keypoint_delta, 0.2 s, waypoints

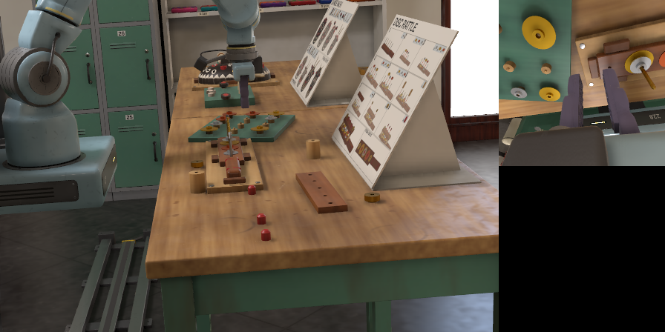R -29 307 1800, 0 100 0, 6 0 -100, 21. Base. Camera 405, -1 25 97, 100 6 0

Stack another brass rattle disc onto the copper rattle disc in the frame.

R520518541500500500500500500
